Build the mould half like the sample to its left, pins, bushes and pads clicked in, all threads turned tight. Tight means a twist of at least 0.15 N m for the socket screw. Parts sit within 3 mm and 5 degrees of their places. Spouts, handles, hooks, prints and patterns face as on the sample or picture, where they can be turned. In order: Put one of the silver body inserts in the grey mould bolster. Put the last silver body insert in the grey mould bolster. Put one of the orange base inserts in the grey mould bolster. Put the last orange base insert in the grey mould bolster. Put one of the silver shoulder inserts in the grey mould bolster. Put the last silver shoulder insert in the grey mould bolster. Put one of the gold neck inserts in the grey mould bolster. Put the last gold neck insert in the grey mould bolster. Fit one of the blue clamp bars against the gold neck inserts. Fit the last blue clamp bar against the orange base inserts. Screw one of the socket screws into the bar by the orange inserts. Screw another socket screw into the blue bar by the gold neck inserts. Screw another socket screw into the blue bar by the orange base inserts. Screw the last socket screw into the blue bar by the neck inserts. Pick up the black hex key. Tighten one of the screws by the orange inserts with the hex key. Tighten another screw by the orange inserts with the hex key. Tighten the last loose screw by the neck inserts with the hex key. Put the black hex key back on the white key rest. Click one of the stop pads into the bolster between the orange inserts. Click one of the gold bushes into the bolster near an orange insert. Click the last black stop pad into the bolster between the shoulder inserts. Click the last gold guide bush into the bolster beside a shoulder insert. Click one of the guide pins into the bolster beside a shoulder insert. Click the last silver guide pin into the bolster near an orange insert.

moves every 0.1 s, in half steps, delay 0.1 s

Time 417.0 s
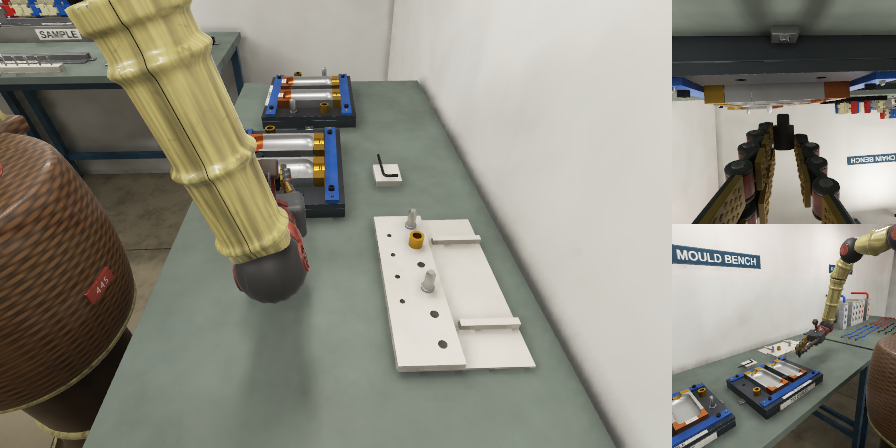C542 R471595388485522597401500485019e444480328

R494526504
R496516498500502500500
hold
hold
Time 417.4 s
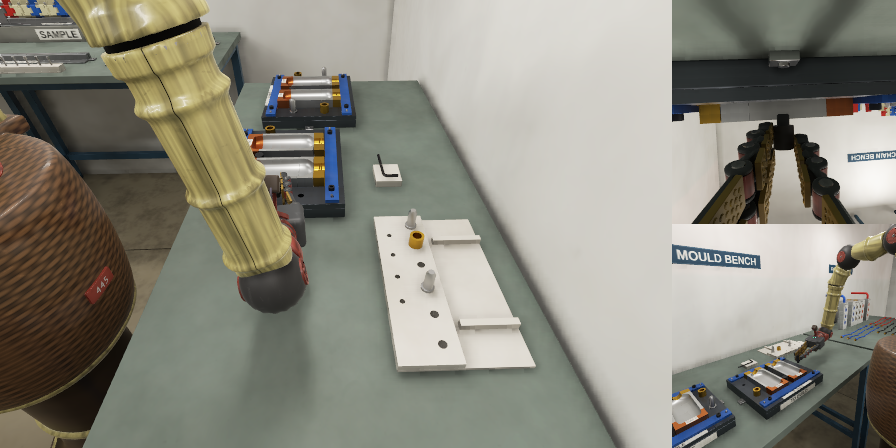C542 R470600389486520597401500485019e447487328

R498496500
hold
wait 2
R498498498
R498502498
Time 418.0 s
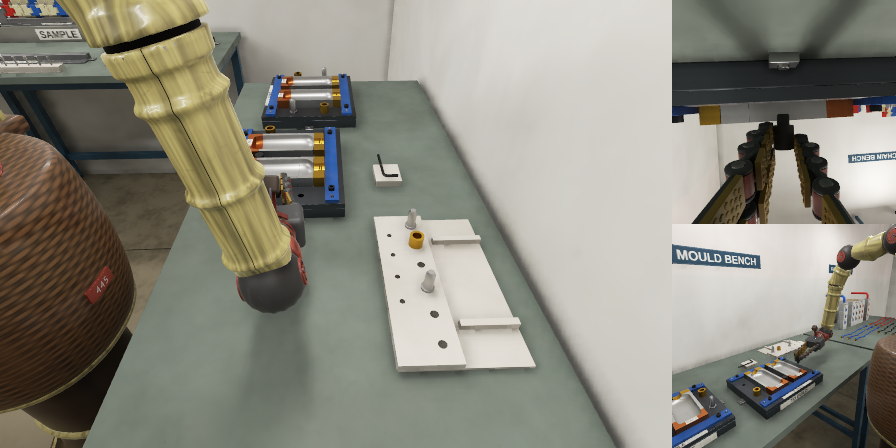C542 R470600389486521597401500486019e447487329

R498506500
R498506500
R498504500
R498502498
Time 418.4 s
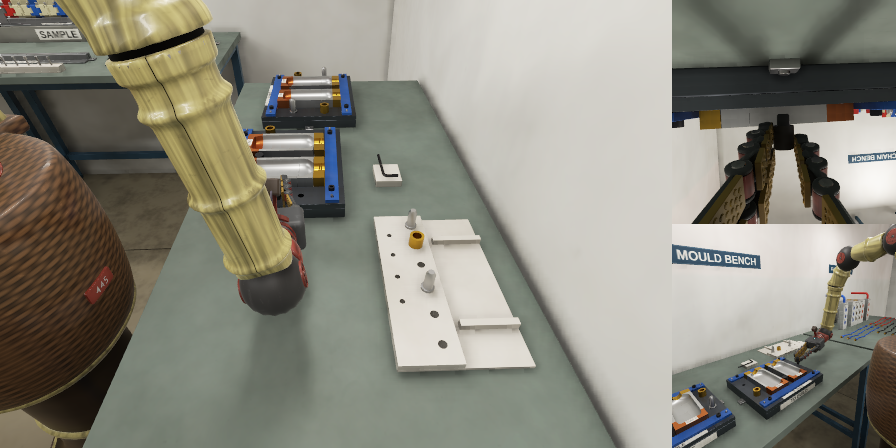C542 R470602389486520597401500485019e448488329

hold
R498498498
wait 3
R498498498
R498500498
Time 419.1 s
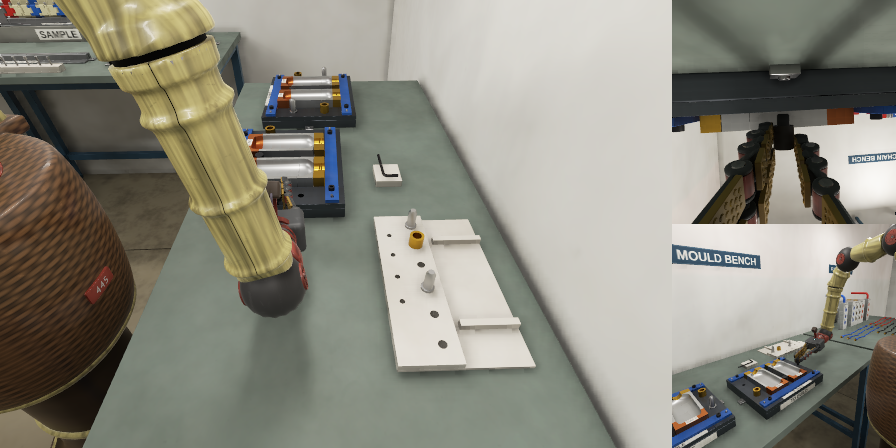C542 R470603389486521597401500486019e448489328

hold
hold
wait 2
R498498500
hold
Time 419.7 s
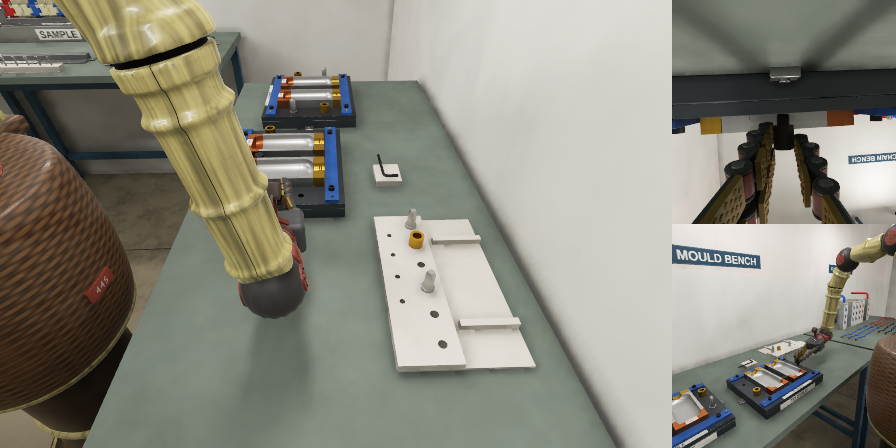C542 R470603389486521597401500486019e448489328

R498500498
hold
hold
hold
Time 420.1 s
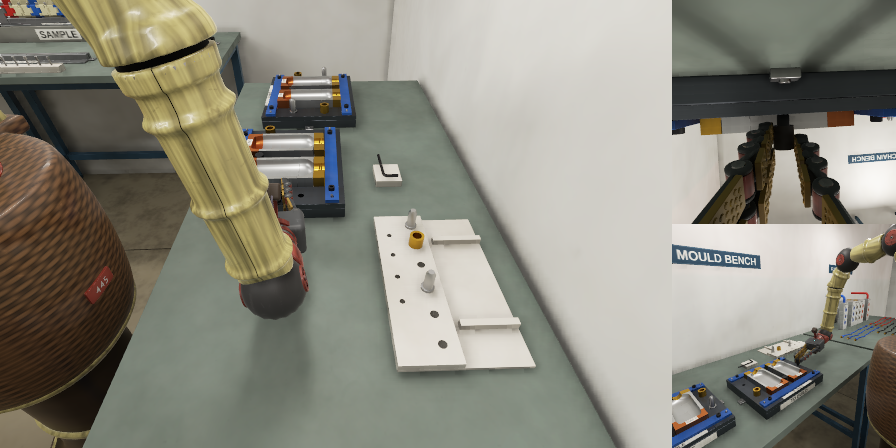C542 R471603389486520597401500485019e448490328

hold
R498500498
R498502498
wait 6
R496500498498500500513
R496498498
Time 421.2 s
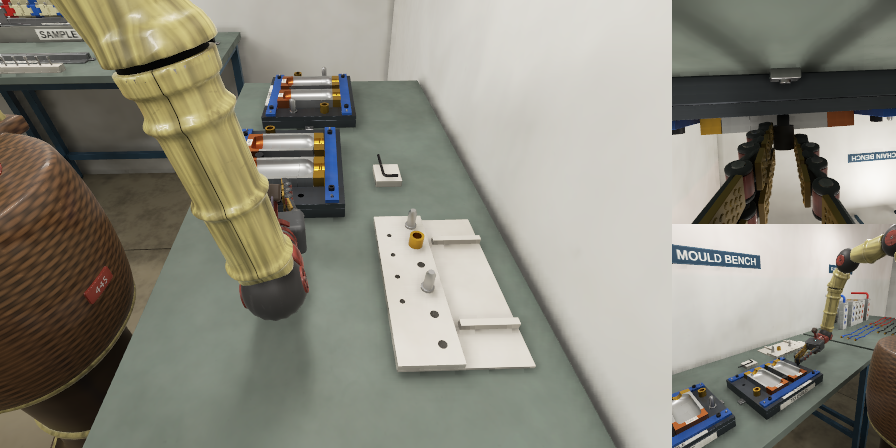C542 R471603389486520597401500485019e448490328

hold
hold
hold
R498496500
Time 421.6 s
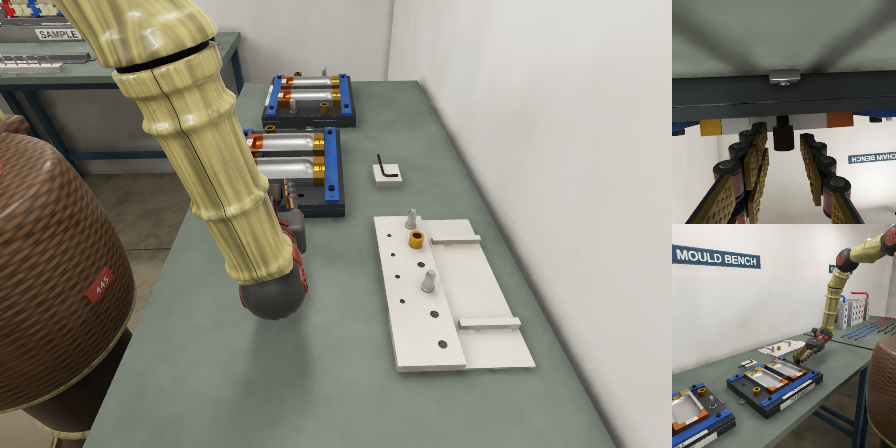C542 R470604389486520597401499485032e448490328

hold
R500496494
R500494488
R502490478
R502486472
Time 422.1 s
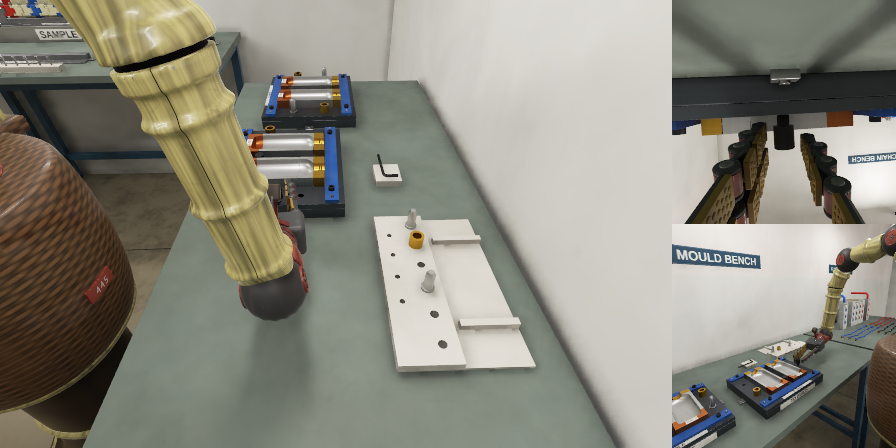C542 R471603388486520597401499485032e448489327

R502484466
R502482466
R502474472
R502466480
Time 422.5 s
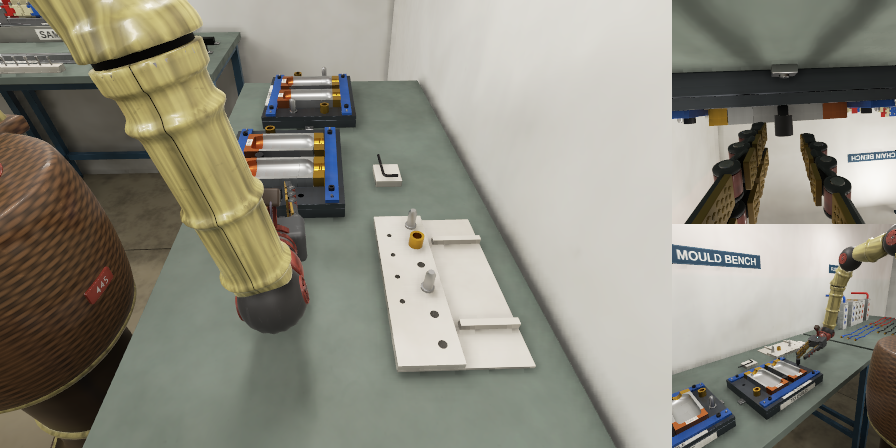C542 R472600381486521597401499486032e446487323

R500454490494500498500
R498448496486498498500
R498452500476498496500
R496466500466498494500
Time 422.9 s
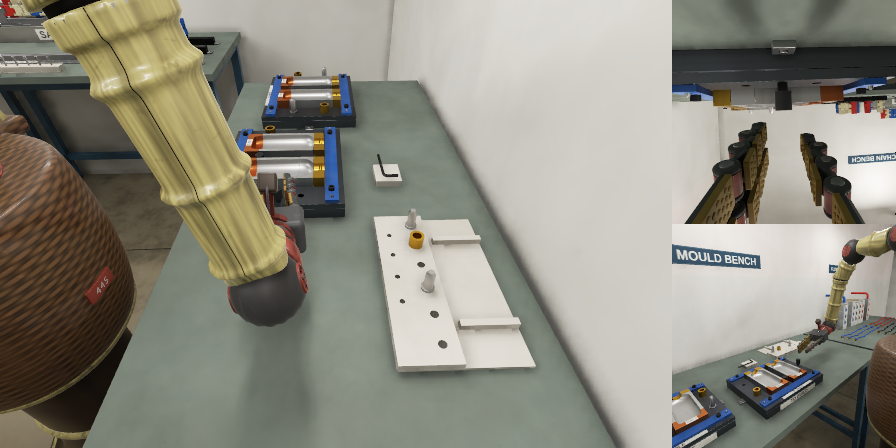C542 R472593379486525596401500486032e443479323

R498480500460500492500
R498492498456500492500
R498498498454500494500
R500500496452498494500
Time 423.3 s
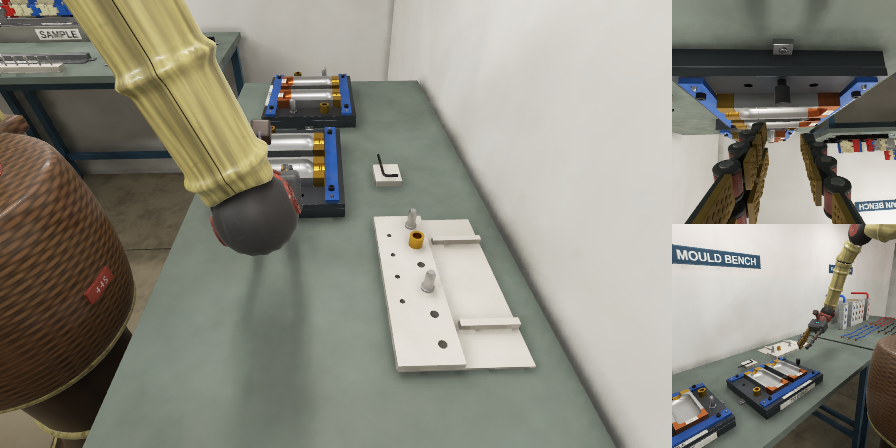C542 R472589379488553584401500486032e431457332

R500500496452498494500
R498500496454498492500
R496500496454500492500
R496498496452500492500
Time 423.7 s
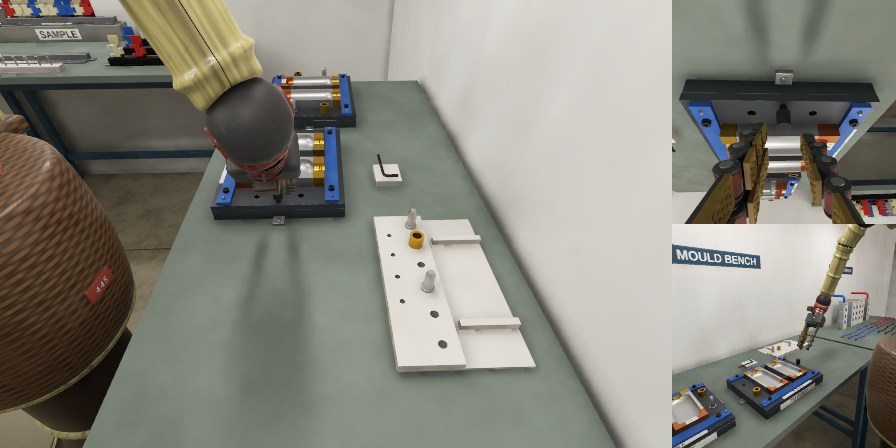C542 R472589379490576565401500485032e424448340

R498498496452500492500
R498498494454498494500
R498498494454498494500
R500498494454500492500
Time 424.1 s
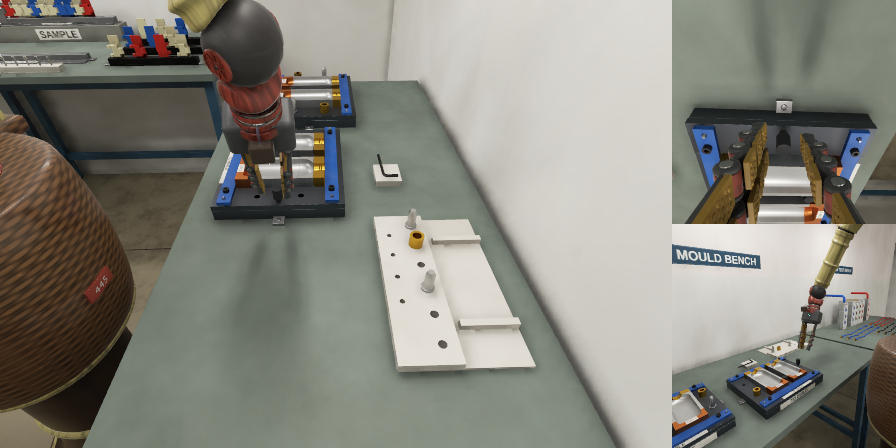C542 R472590378494593537401500485032e416439349

R498498494458500492500
R498498494464500494500
R498498496474500498500
R498498496482500498500
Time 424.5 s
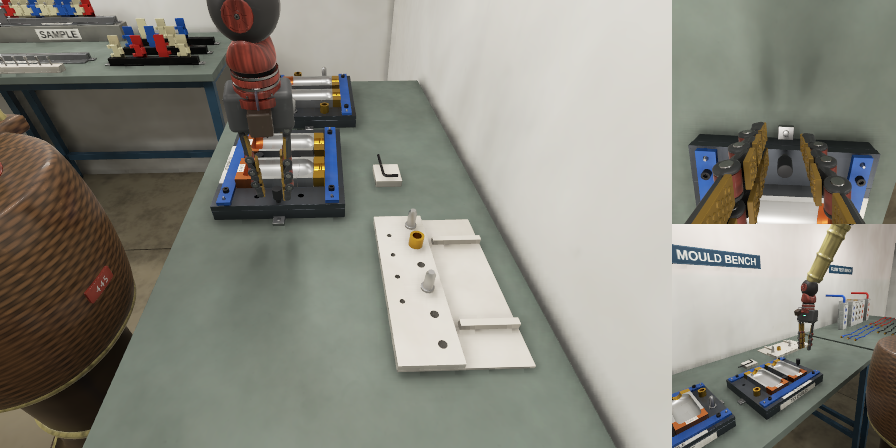C542 R472590378499600506401500485032e413435360

hold
R498496496
hold
hold
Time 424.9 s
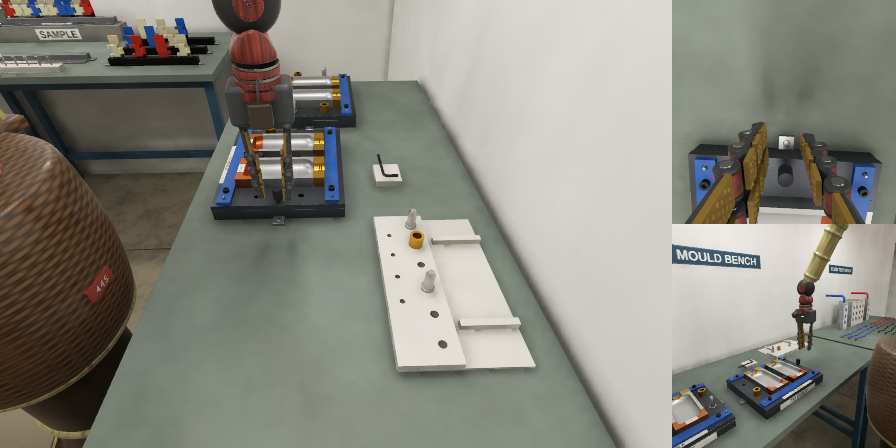C542 R472590377500600500401500486032e413435361

R496498502500490500500
R496498508500476500500
R494500516500454500500
R494500524500434500500
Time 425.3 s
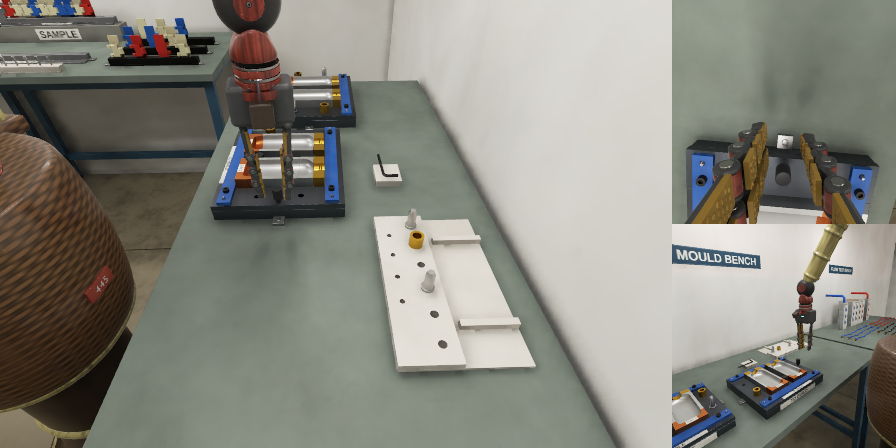C542 R472590379500600500403500475032e413436362

R492502530502414500500
R492502534502402500500
R492504536502396500500
R492502536502396500500
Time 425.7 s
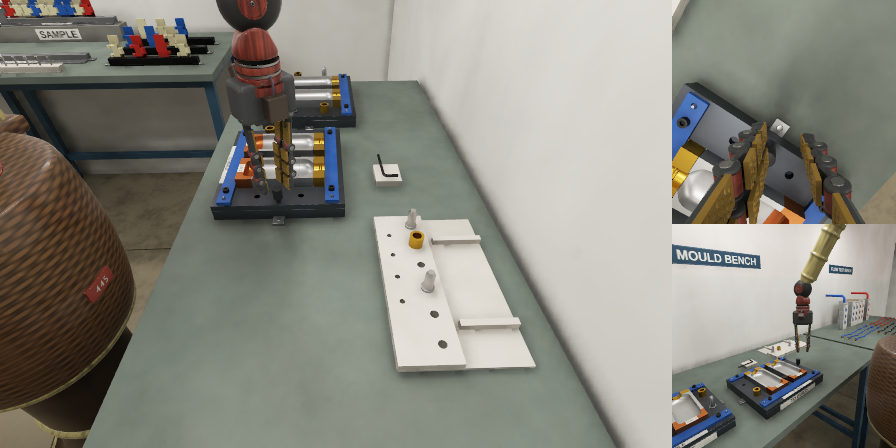C542 R471591385500600500436500423032e413437366

R492502532502406500500
R492502528502420500500
R494500518502444500500
R496498510500466500500
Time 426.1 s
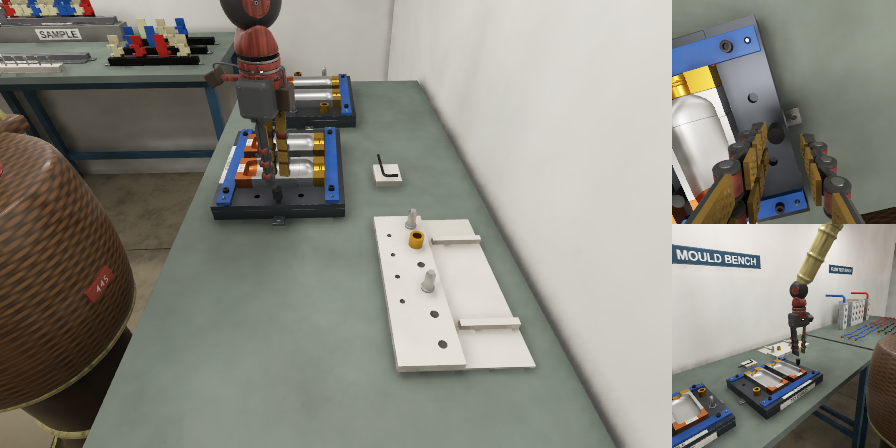C542 R470592392499600500494500400032e414438369

R498496504500484498500
hold
R496498498502500500500
hold
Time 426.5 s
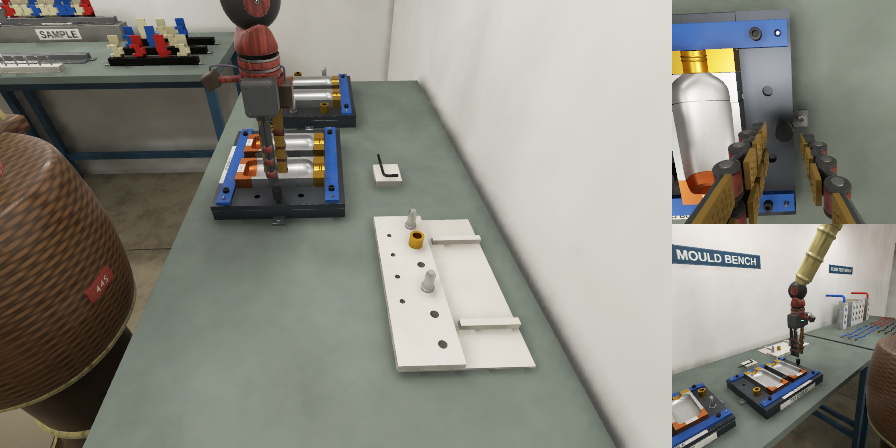C542 R470592393500600500504500400032e413438370

hold
hold
R500500498
R500506498
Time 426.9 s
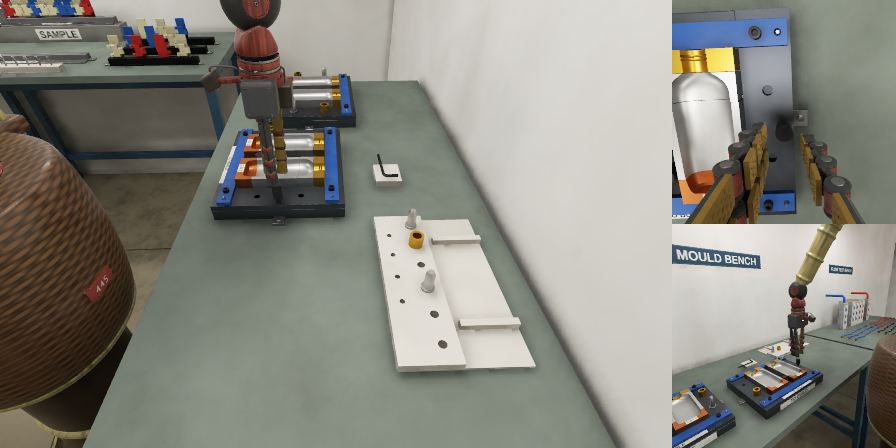C542 R470592393500600501504501400032e414438369

R500518498
R500528496
R498528496
R498520498
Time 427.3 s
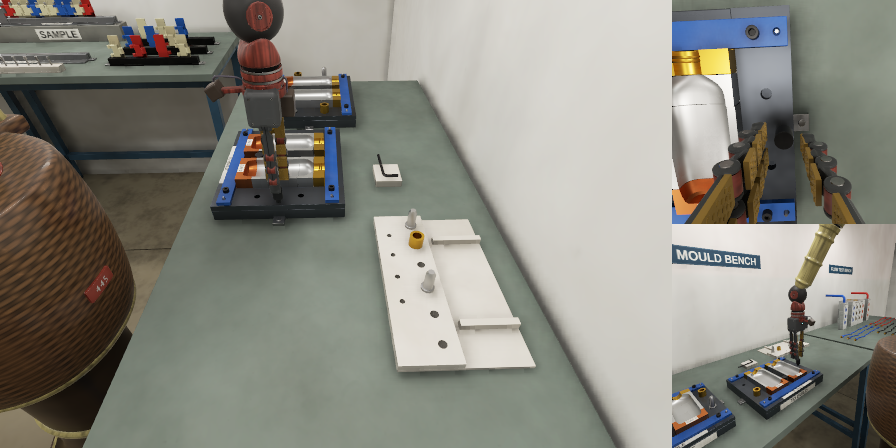C542 R470598393499600500504500400032e417441371

R498508500
R498500498
hold
R498496498500500500468
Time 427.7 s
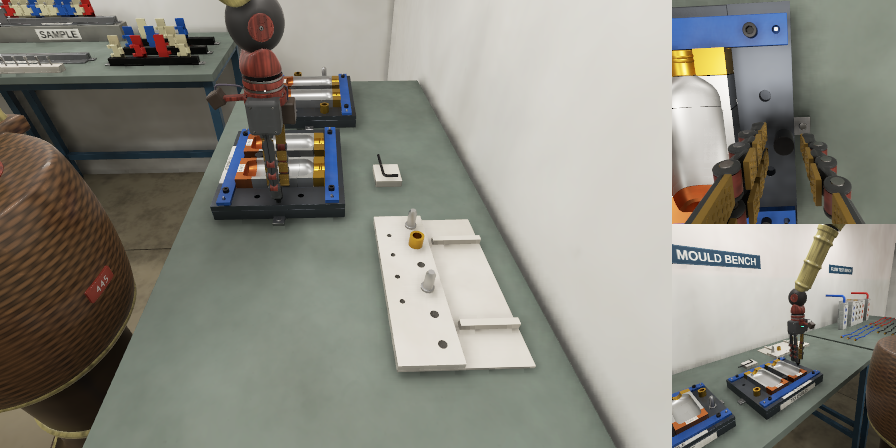C542 R470599393500600501504501400032e418442371

hold
hold
hold
hold
hold
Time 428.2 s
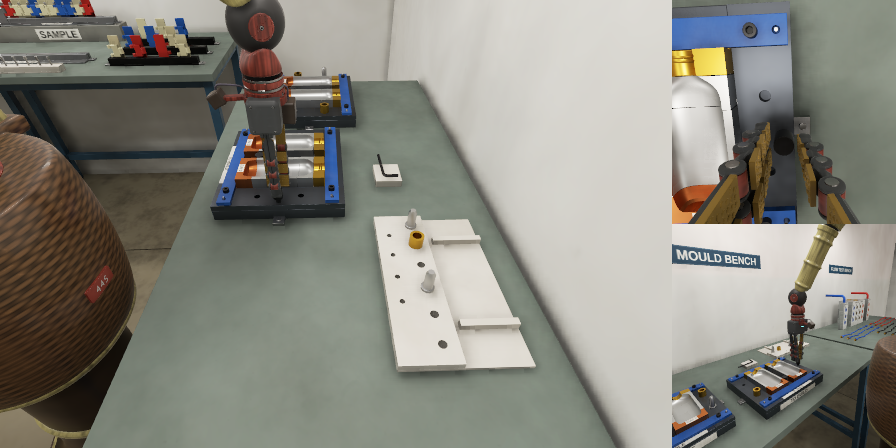C542 R470599393499600500504500400022e418442371

hold
hold
hold
hold
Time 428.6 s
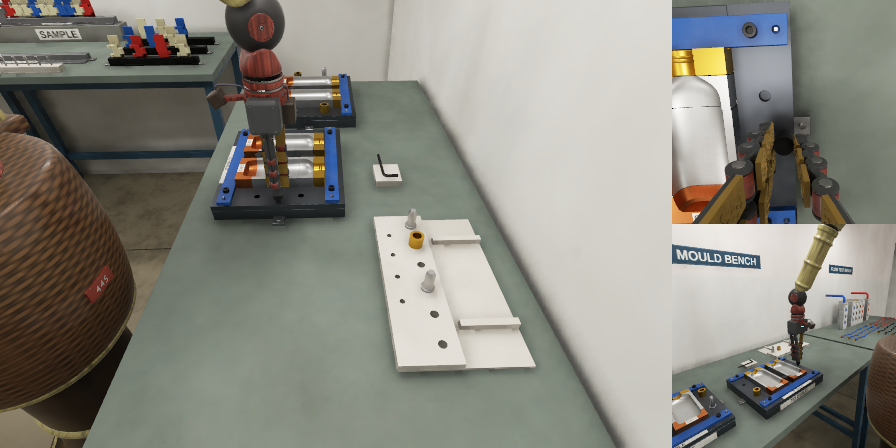C542 R470599393499600500504500400018e418442371

R498492498
R498486498
R498474500
R500464504
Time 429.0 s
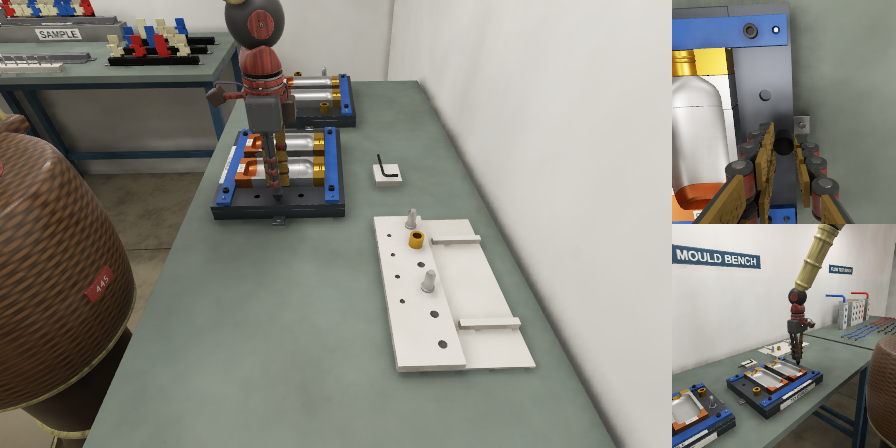C542 R470597393499600500504500400018e417441371

R506458522
R512462544
R522476574
R530488596
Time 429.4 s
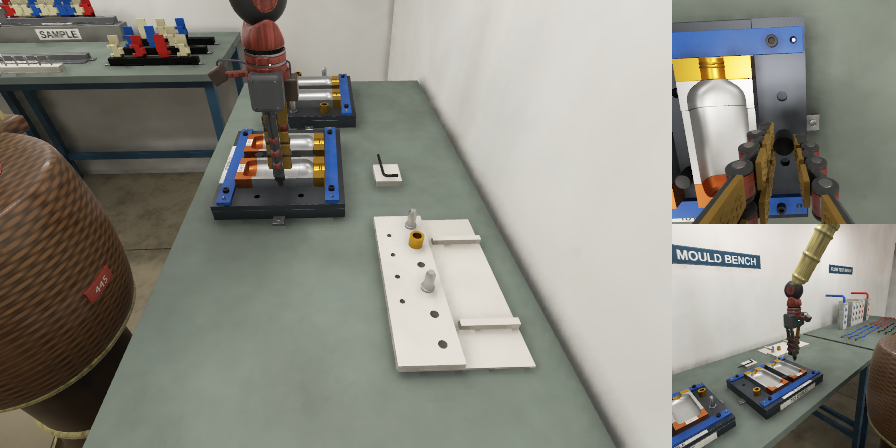C542 R472591399500600500504500400018e414438372

R534496610
R532498612
R528498596
R520502574
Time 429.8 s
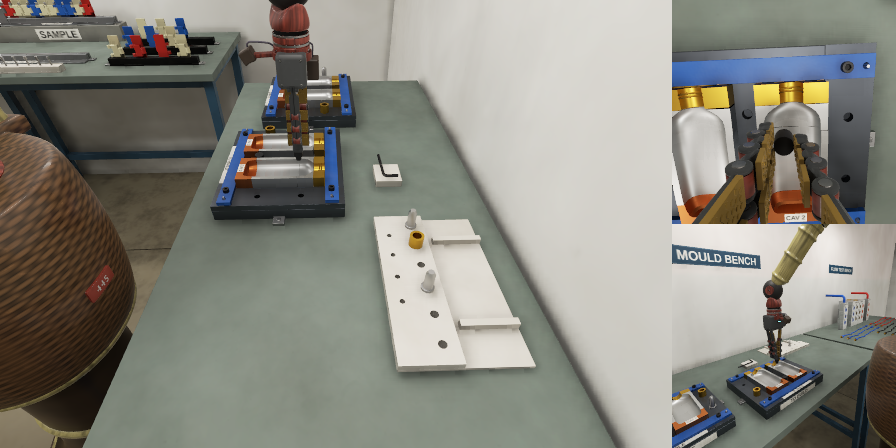C542 R480591424499600499504499400018e419445385

R512514544
R504526520
R500526504
R498516500
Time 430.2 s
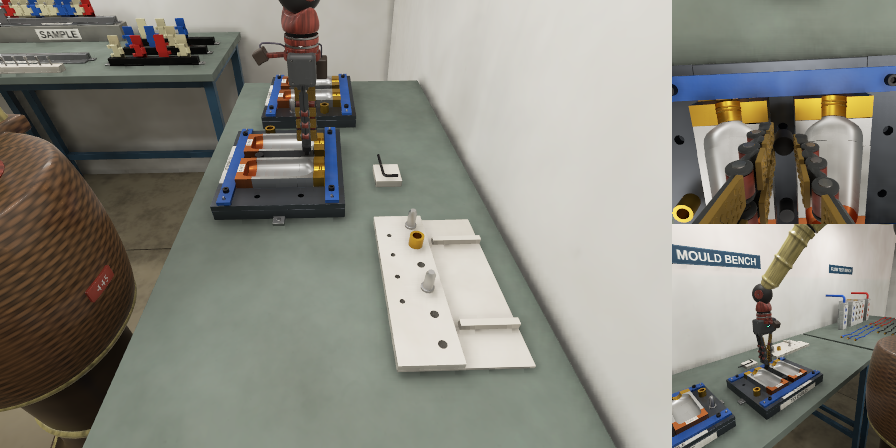C542 R482596431499600500504500400018e422450389

R498504498
hold
hold
hold
hold
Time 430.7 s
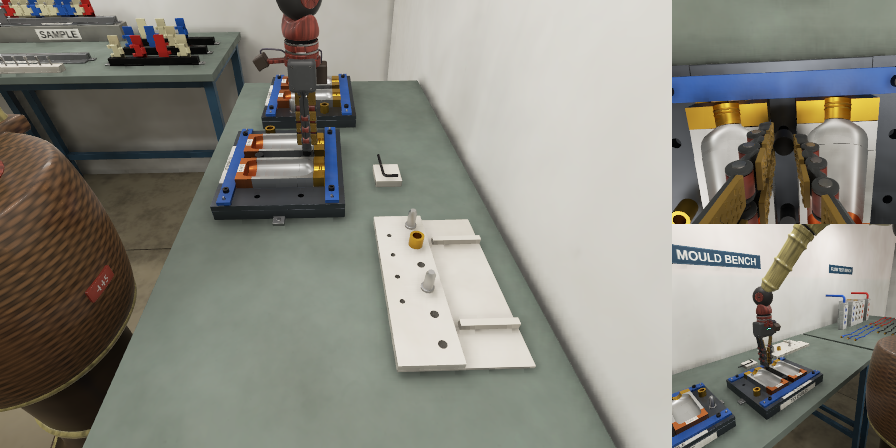C542 R482597431499600501504501400018e423451390

R498498498
R498500498
R498504498
R498508498
R498512498
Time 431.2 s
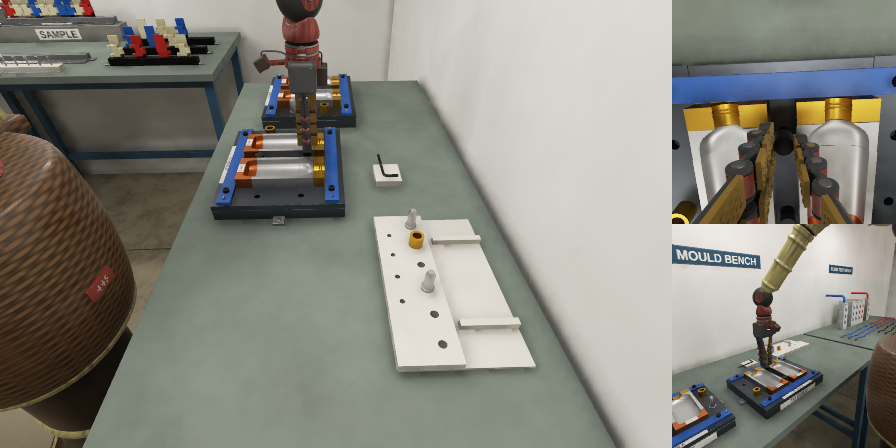C542 R482598431499600500504501400018e423452390

R498510498
R498506498
hold
hold
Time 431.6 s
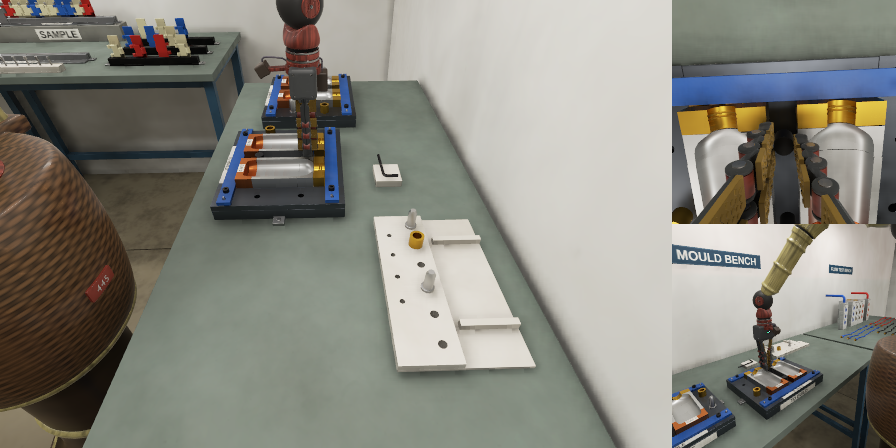C542 R482601431499600501504501400018e424453391

hold
R496496498500500500510
R498496498500500500507
R498496498
hold
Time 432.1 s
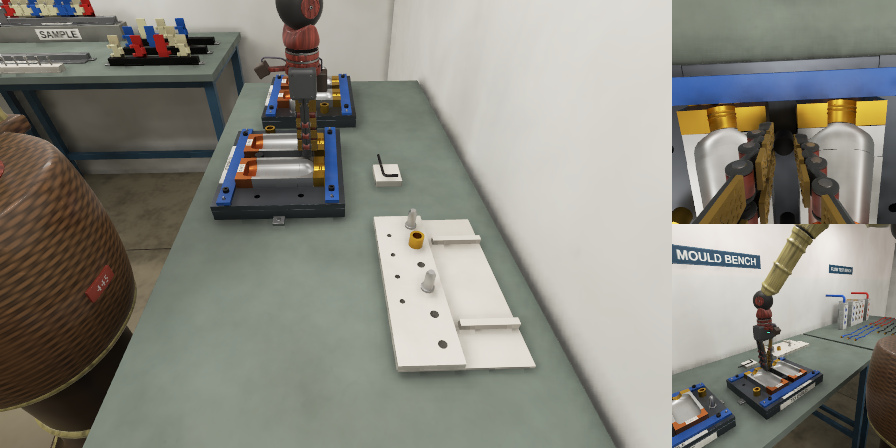C542 R482601431499600501504501400022e424453391

hold
hold
hold
hold
R498492498500500500482
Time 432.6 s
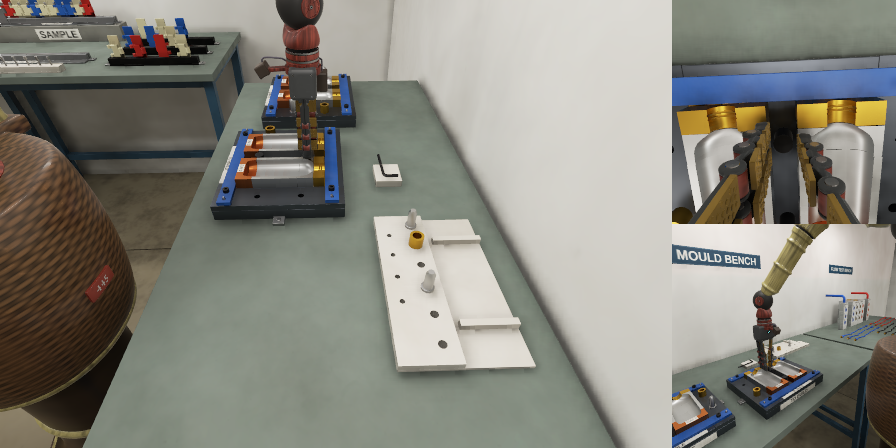C542 R482600431499600501504501400025e424453391

R496490498
R496488498
hold
R498494500
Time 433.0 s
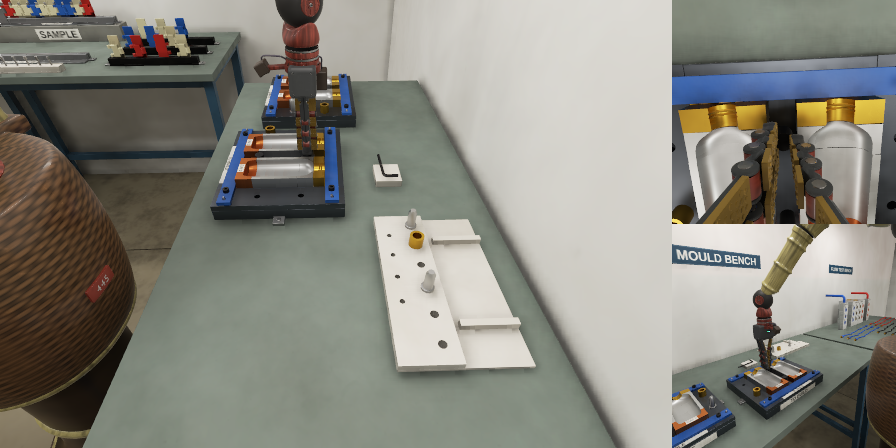C542 R482599431499600500504500400004e423452390

hold
R498498498
R498502498
R498508498
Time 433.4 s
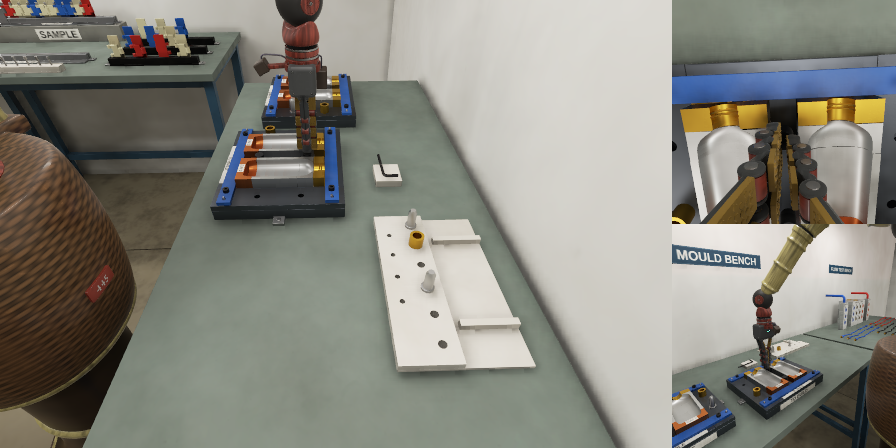C542 R482599431499600500504500400004e424452391

R498512498
R498516498
R498516498
R496524498
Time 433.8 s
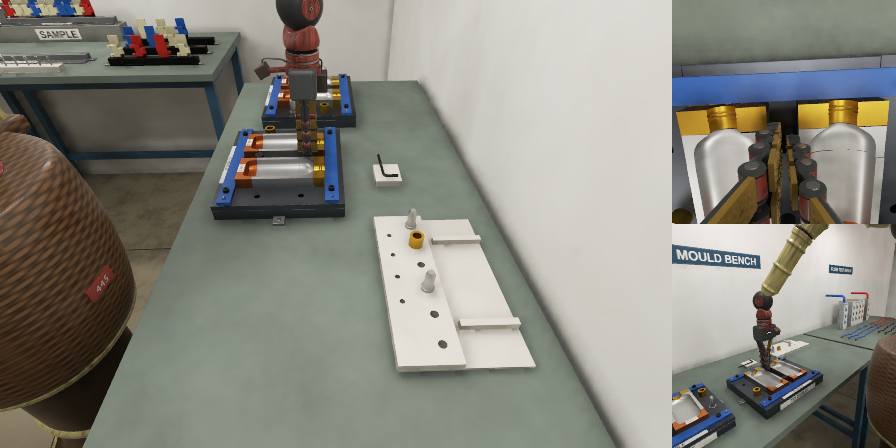C542 R482601431499600501504501400003e425454391

R496528498
R496528498
R498530498500500500500
R498528498
